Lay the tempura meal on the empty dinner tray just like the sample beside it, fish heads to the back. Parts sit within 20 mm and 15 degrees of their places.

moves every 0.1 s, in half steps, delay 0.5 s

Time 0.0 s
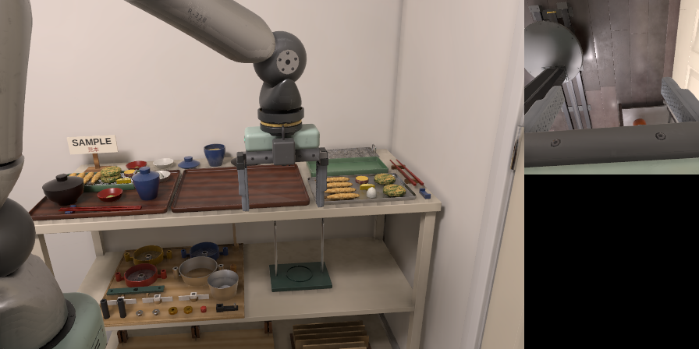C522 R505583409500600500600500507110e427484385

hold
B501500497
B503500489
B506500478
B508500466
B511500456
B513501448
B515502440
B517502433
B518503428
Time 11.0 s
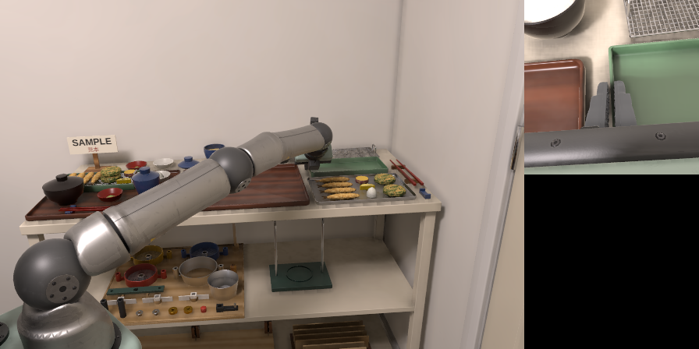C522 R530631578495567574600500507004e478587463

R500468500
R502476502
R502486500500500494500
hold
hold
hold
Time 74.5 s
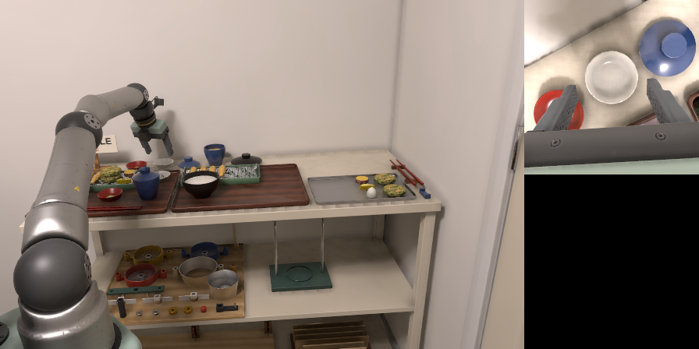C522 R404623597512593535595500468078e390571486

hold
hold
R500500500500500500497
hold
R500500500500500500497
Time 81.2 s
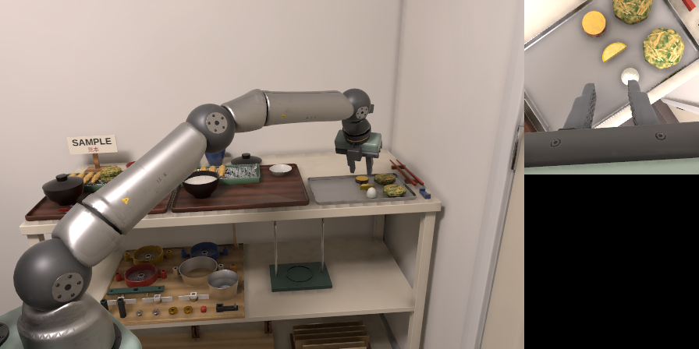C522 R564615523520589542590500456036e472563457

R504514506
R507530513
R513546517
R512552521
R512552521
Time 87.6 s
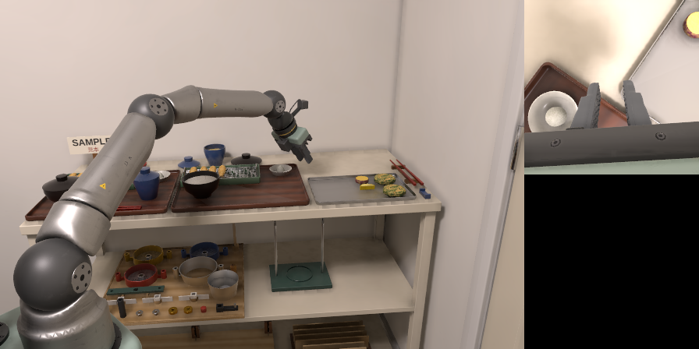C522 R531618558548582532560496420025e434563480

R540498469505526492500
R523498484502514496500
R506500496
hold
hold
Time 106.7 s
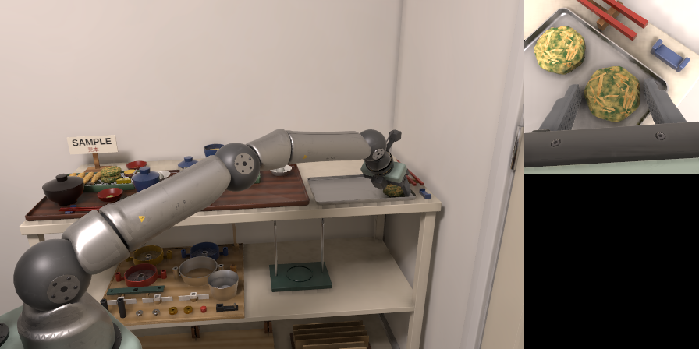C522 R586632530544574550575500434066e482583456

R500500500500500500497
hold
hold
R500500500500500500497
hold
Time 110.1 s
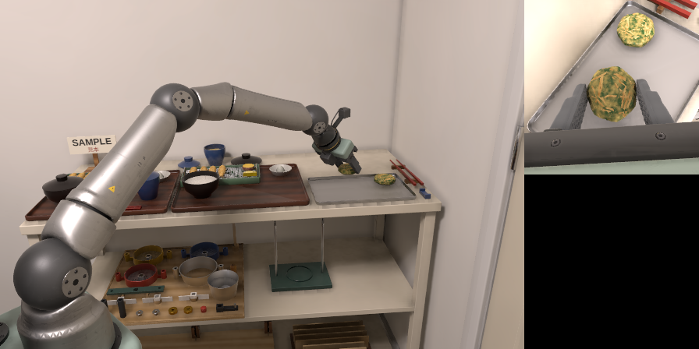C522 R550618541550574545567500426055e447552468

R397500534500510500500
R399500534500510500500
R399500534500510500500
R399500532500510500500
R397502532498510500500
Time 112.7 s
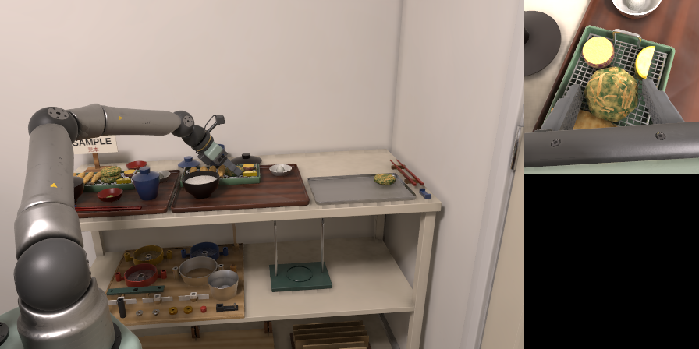C522 R470626567560574530544500410068e379566480

R602502478504496494500e566490505
R602502478504496494500e568494505
R600504478504496494500
R602500476504496494500
R600500478502496494500
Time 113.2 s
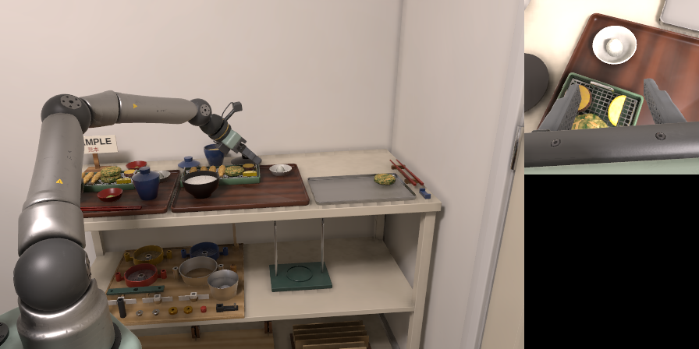C522 R488617563562571532546500411071e390559480

R600502478503496492500
R600504478505496492500
R602502476504496494500
R600502476504496494500
R600502478504496494500
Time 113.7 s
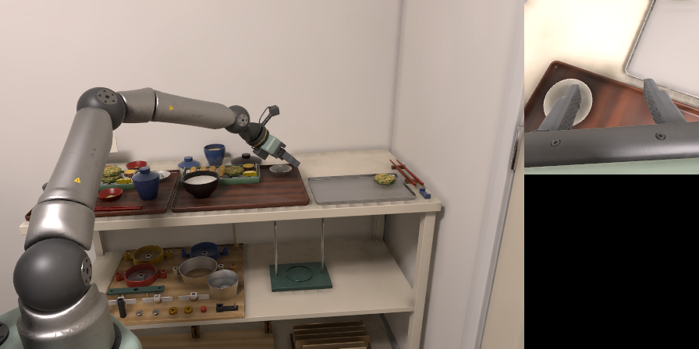C522 R517618556564567537549501413071e410556480

R600502478502496494500
R600502478502496494500
R594504479504496494500
R573502484
R549500488502498496500
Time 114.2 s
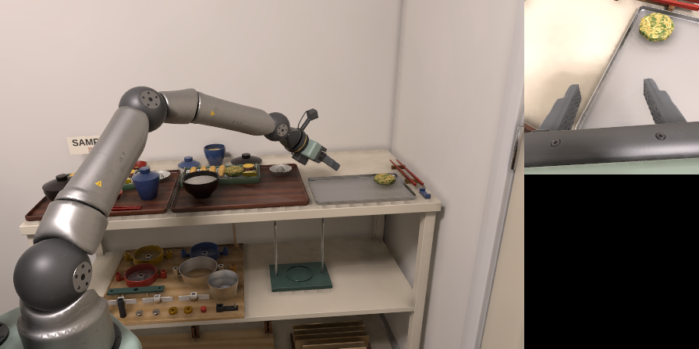C522 R545618550567561542552500415071e434557477

R525500494
hold
hold
hold
R509512509
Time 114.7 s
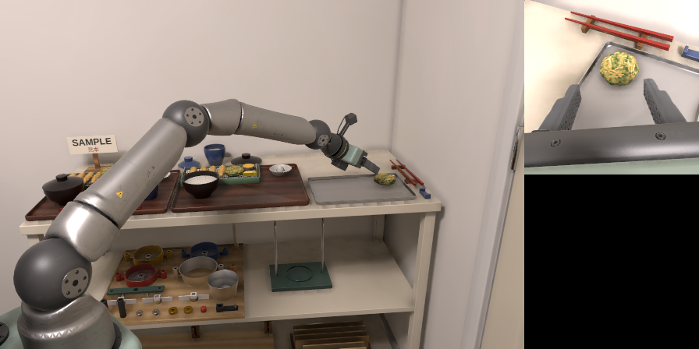C522 R571619544569557545555500416071e456564470

R519522515
R529534520
R534536523
R536538523
R530532522
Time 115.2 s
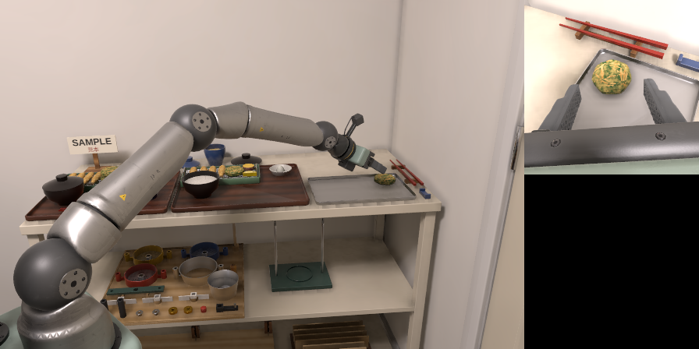C522 R574619544569556546556500417071e460567470

R521522516
R511516509500500500497
R506506504
R504504502
R502502500500500500497
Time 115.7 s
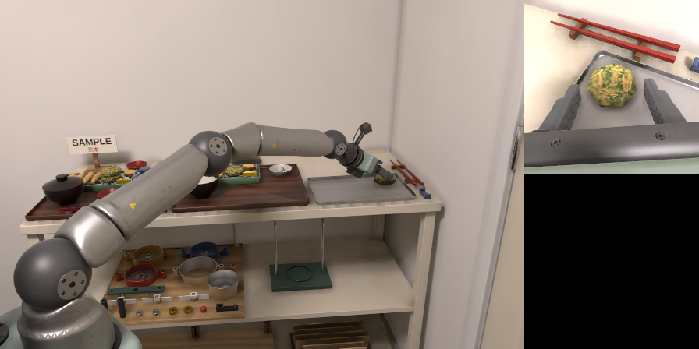C522 R582628550569556546555500417071e470587470

hold
hold
R500498500502500500497
hold
R500500500500500500497
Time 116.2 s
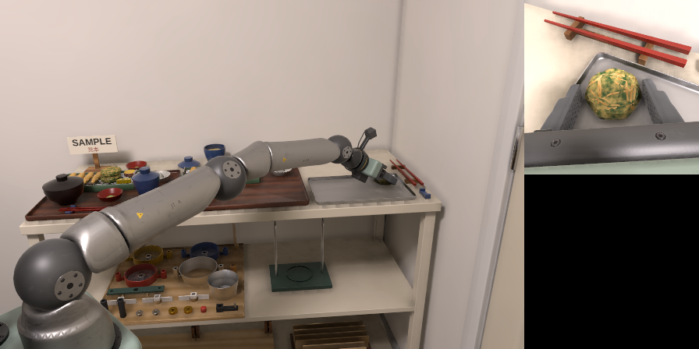C522 R585631552569556546555500417065e474595469

hold
hold
R500500500500500500497
hold
hold
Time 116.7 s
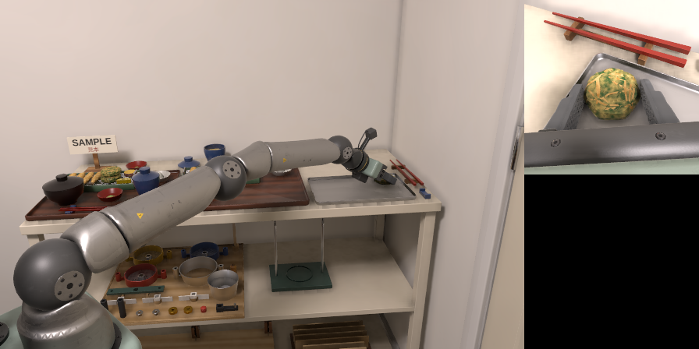C522 R585631552569556546555500417061e474594469

R500500500500500500497
R500500500500500500496
R500500500500500500508
hold
R500500500500500500497
hold
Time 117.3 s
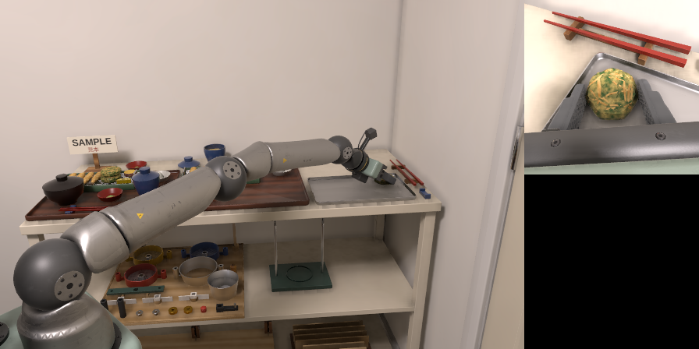C522 R585631552569556546555500417056e474594469

R500500500500500500490
hold
R500500500500500500504
hold
hold
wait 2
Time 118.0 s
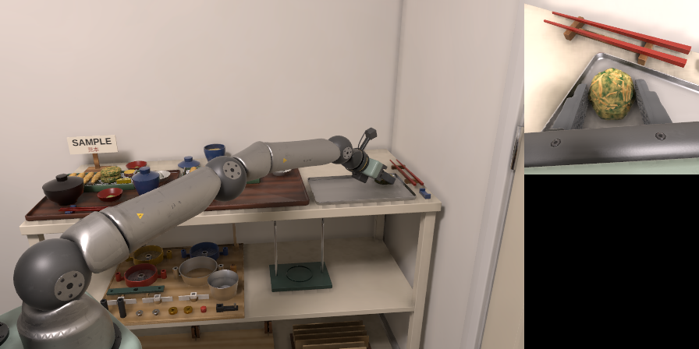C522 R585631552569556546555500417050e474594469

hold
R500494500500500500497
R500486500500500500509
R498474500
R498470500500500500490
R498478500
hold
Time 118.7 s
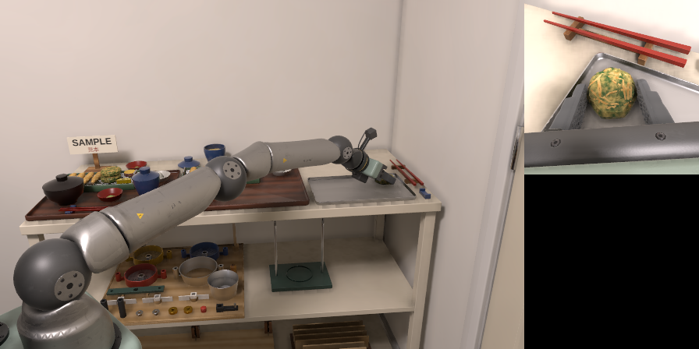C522 R585631552569556546555500417055e474594469

R500500500500500500505
hold
hold
hold
hold
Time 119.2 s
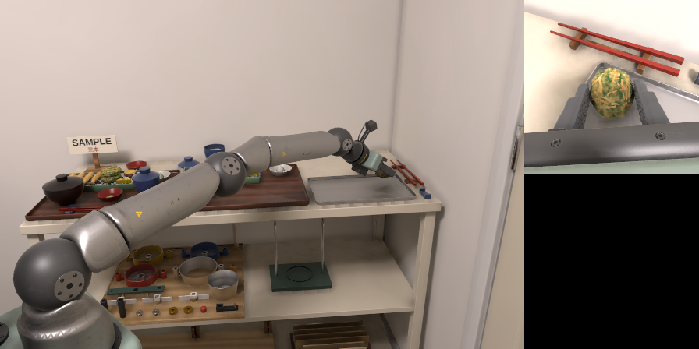C522 R585626551569556546555500417048e473592468

hold
R500500500500500500516
hold
hold
hold
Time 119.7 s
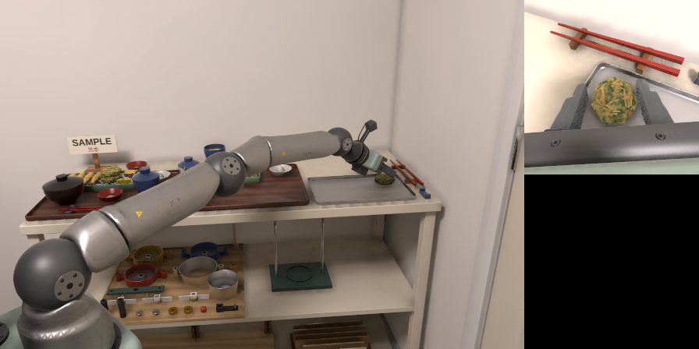C522 R585626551569556546555500417054e473592468

R502500500500496500500
R502500500500492500500
R502502498500488500500
R502504498500484500500
R506508498500484500500
R506518502
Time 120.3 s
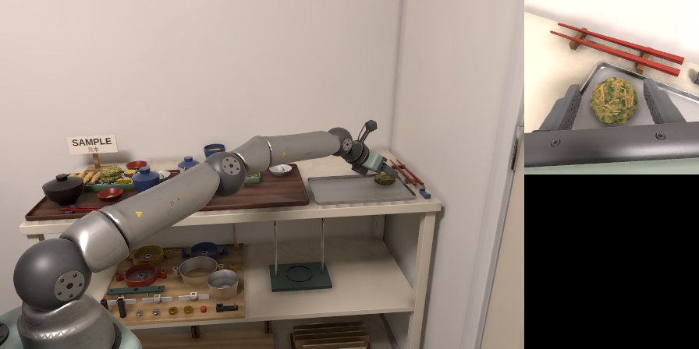C522 R585626551569556546555500417070e473592468

R504524502500496500500
R500520502
R502510500500500500497
R500506500500500500496
R500506500
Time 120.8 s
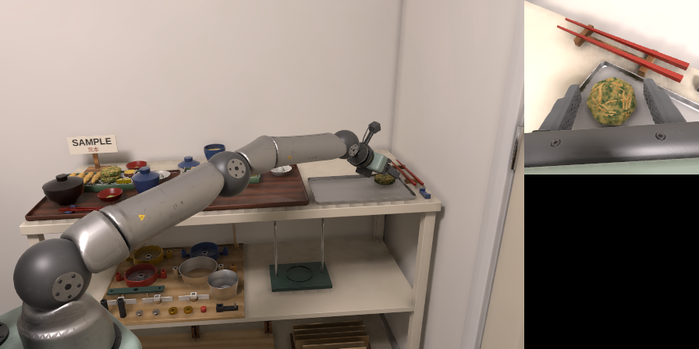C522 R586627551563556554565500424070e477593464

hold
hold
hold
R500500500500500500497
R500500500500500500496
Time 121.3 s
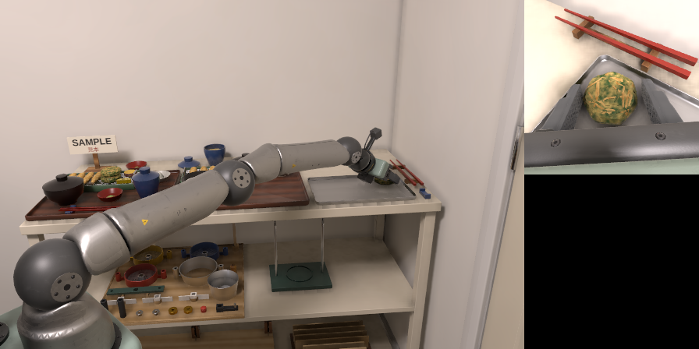C522 R586631552562556555566500425066e478595464

R500500500500500500497
hold
R500500500500500500497
hold
hold
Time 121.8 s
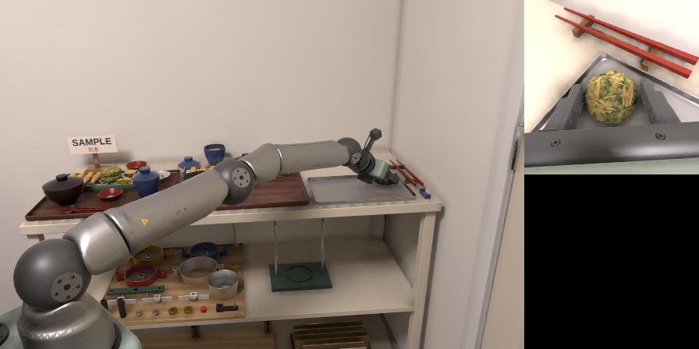C522 R586631552562556555566500425062e478595464

hold
R500500500500500500497
R500500500500500500496
hold
hold
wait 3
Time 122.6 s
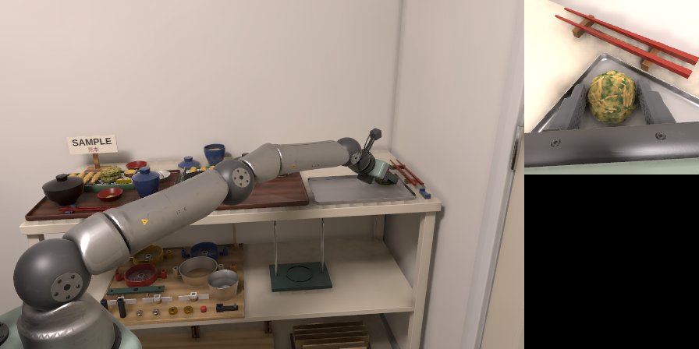C522 R586631552562556555566500425056e478595464

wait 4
R500494500
R500486500
R500474498
R500470498
R498480500
R500494500
R500500500
hold
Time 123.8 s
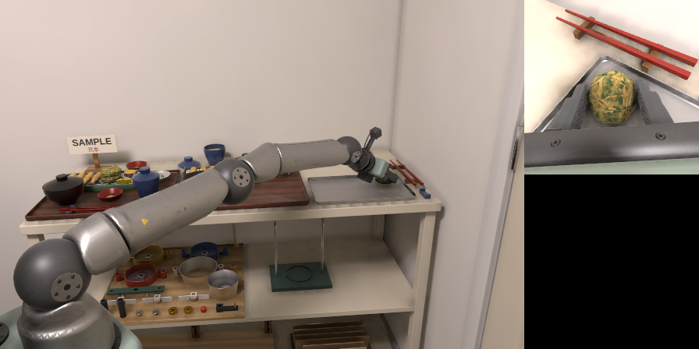C522 R586629552562556555566500425054e478594464

hold
hold
R494480500
R486458501500502500500
R462452505
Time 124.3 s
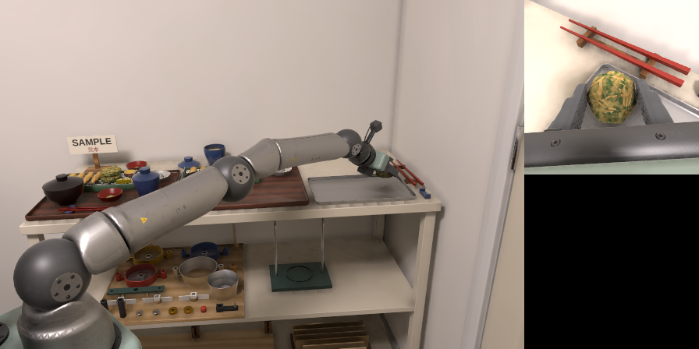C522 R586626551562556555566500425054e478593464

R437466507500504500500
R417476512500506500500
R407490515500506500500
R403500515498508500500
R401500514498508500500
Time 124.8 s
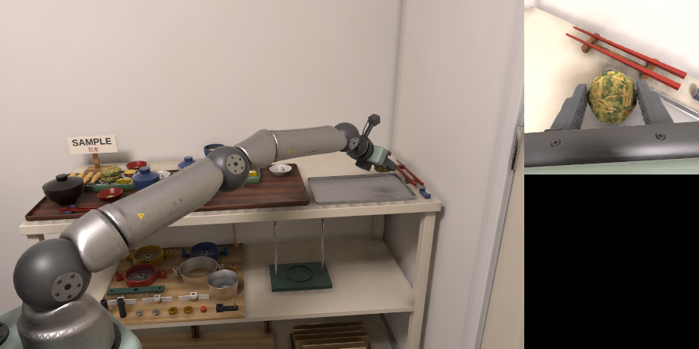C522 R582619552563556554566500424054e473582466

R401502514500508502500
R401502514500508502500
R400500516500506500500
R400500516500506500500
R402500517498508500500
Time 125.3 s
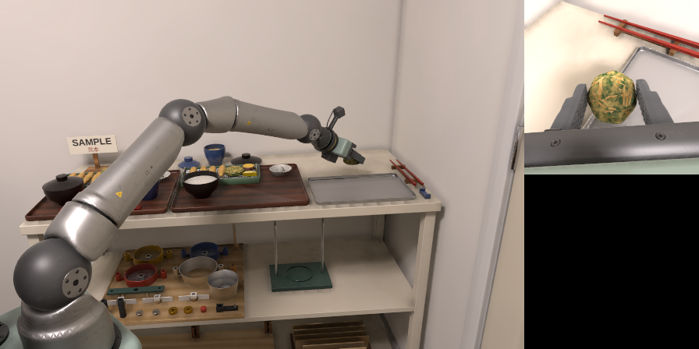C522 R556616556566556551561500421054e448560473

R400502518498508500500
R400502516500506500500
R401500514500506500500e392528516
R402502517500508500500e393540514
R400500520500508500500
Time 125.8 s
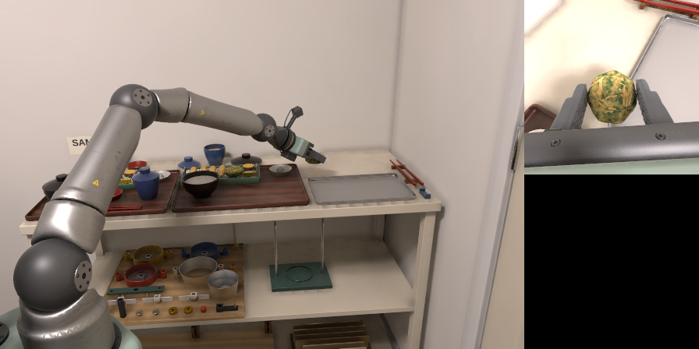C522 R529616560569556546556500417054e421556479

R402500517498506500500
R398502516498506500500
R400500516500508500500
R402500517500508500500
R419514514
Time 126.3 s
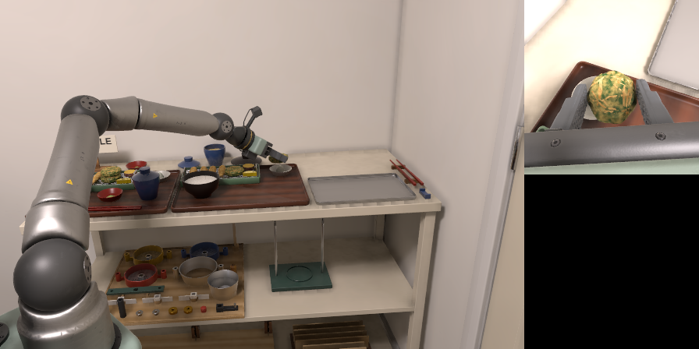C522 R501616565572556542550501414054e392563482

R443532510500504500500
R471534506
R490522503
R500512500
R500508500500500500513
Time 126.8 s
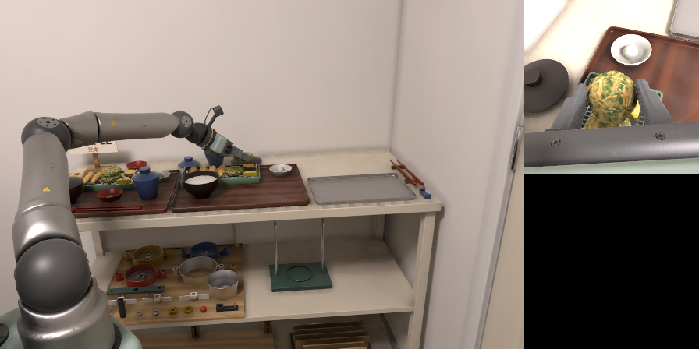C522 R476616568574556538545500411054e373572481

hold
hold
hold
R500476500
R506452496
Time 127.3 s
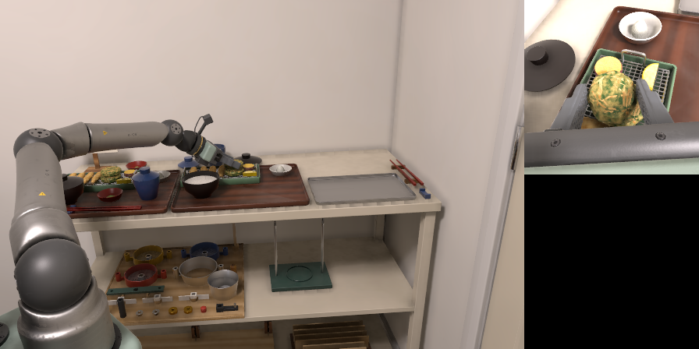C522 R471623569574556537544500410059e367578481

R535450485e518468497
R566464471500500500460
R587482461500498498460
R596496457500498498464
R600504455500500498500
R600506455502500498500
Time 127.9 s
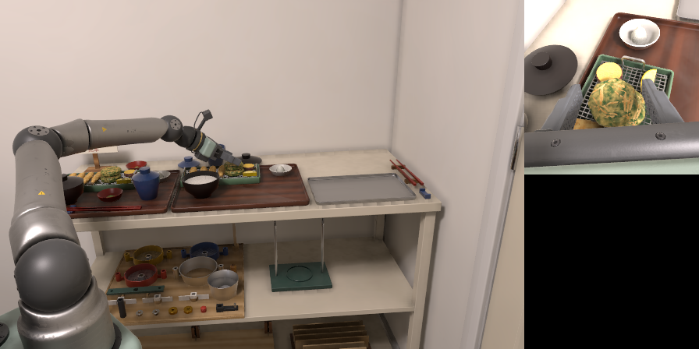C522 R471618569574556537544500410067e368576480

R600506455
R602506456
R600506457500498498500
R600506455
R598504455
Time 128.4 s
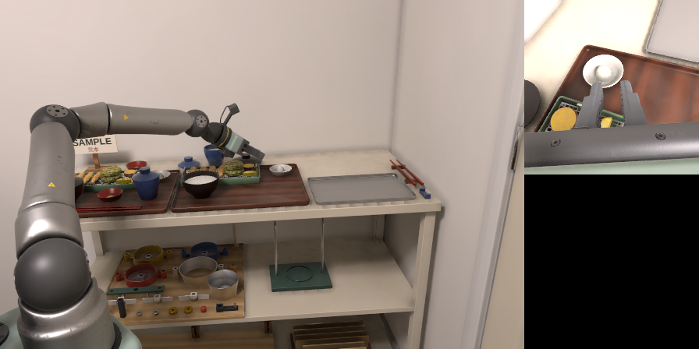C522 R494613559575555537545500411019e382564480

R598504455502500498500
R598506457
R600506455
R600506455500498500500
R600504455500498498500
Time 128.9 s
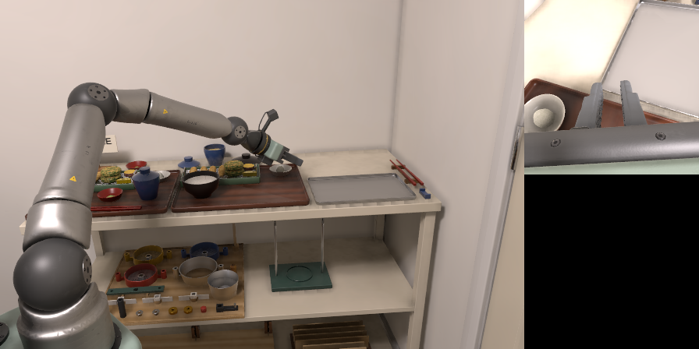C522 R522615547575553538545500411019e407552478

R600506455
R598506457
R600506455502498498500
R600506455
R598506455
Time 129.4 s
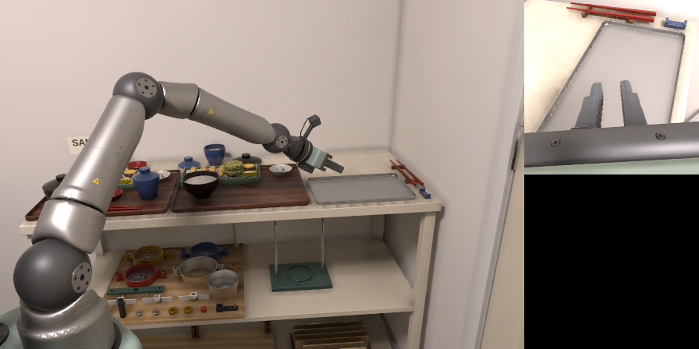C522 R550616535576552539546500411019e435548470

R589506461
R573504467
R550502478502498498500
R525502490
hold
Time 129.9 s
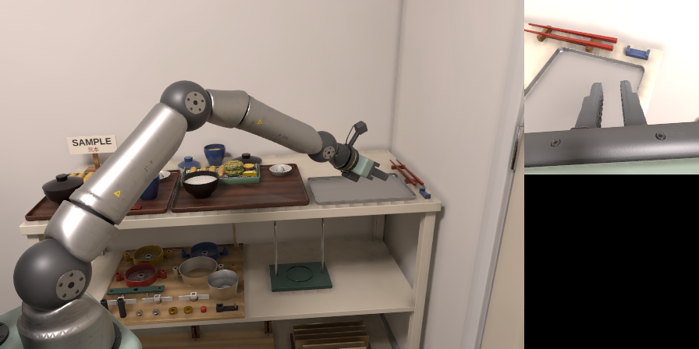C522 R581618521576551540546500411019e465554456

hold
hold
R514508507498496500500
R527518514498492500500
R541532517500492500500
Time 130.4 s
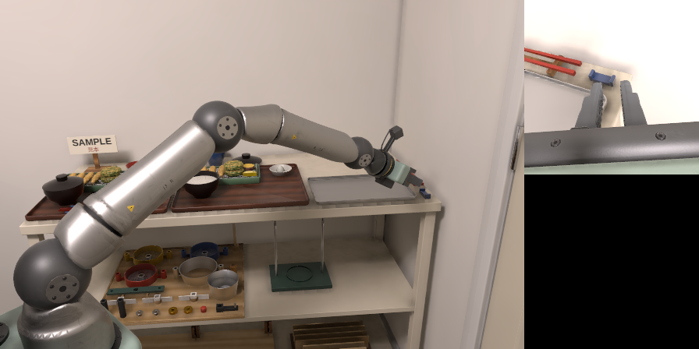C522 R596619514576550541547500412019e475560450

R544534521502492500500
R542536523
R535530519500498498500
R523522518
R513514509500500500490
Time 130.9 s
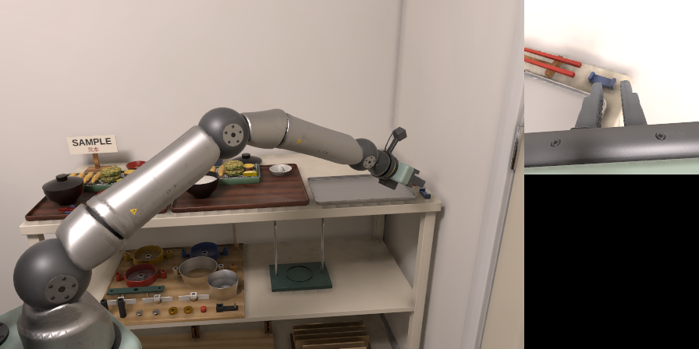C522 R599622517575550543550500414019e481569449

R508506505
R504502504
hold
hold
R500500500500500500491
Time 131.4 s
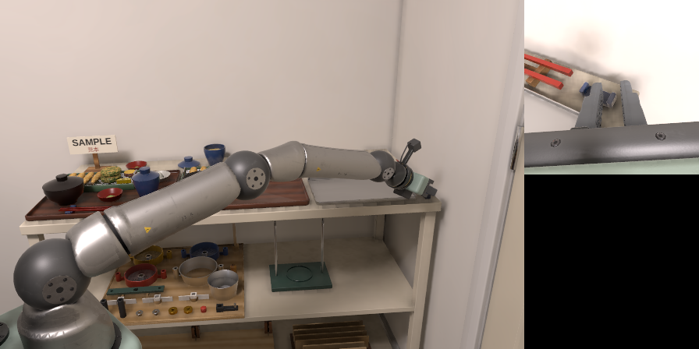C522 R608630522573550546553500415019e487587451

hold
hold
R500494500
R500486500
R500476500
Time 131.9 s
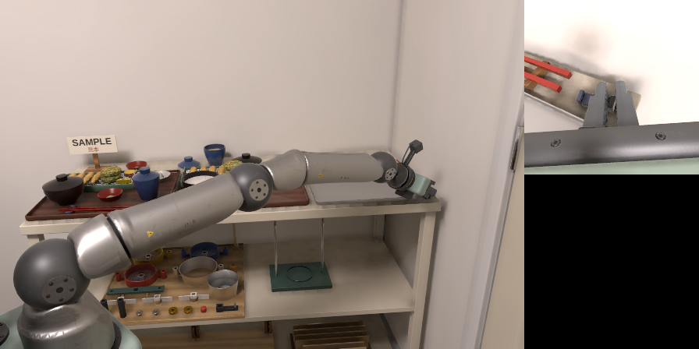C522 R609630523573550546553500415005e488592451

R500472500
R500480500
hold
hold
R488484499
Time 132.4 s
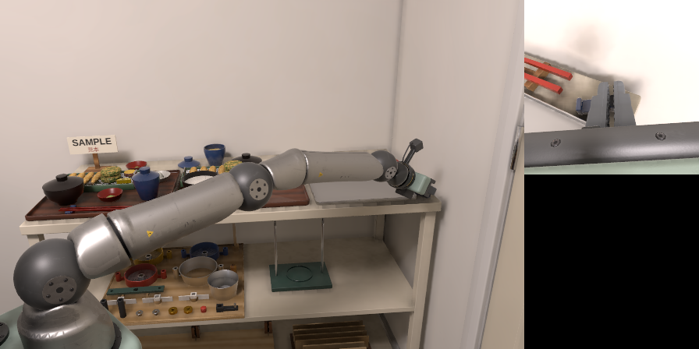C522 R609628522573550546553500415005e488591451

R470470498500502502500
R444472498498506504500
R424492494498508506500
R410498493497508508500
R402502493497510510500
